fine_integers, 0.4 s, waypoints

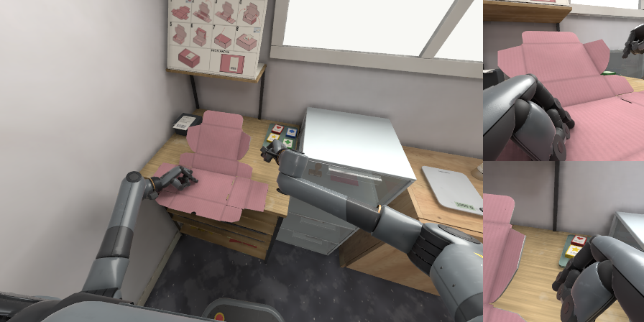R 661 -14 850, 27 50 -82, 95 -28 15, 0, tips 24 44 81, 23 47 124, 6 44 75, -13 40 67. L 556 274 758, 21 -70 -69, -89 15 -43, 0, tips 24 -44 81, 24 -50 125, 6 -44 75, -13 -40 67. Base. Camera 126 10 1377, 68 9 -73, 13 -99 0
66069,-1408,84976,-21956,-17292,-8039,0,2387,4403,8069,2350,4734,12386,560,4402,7518,-1310,4028,6693,55644,27370,75833,15488,-21820,10929,0,2364,-4384,8061,2370,-4975,12457,560,-4354,7470,-1311,-4031,6662,0,0,0

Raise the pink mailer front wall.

66525,1521,77588,-21208,-17935,-7766,0,2386,4432,8073,2355,4701,12413,560,4394,7560,-1293,4003,6732,55427,27196,74320,15540,-21806,10540,0,2431,-4402,8052,2369,-4460,12252,560,-4353,7460,-1295,-4033,6652,0,0,4
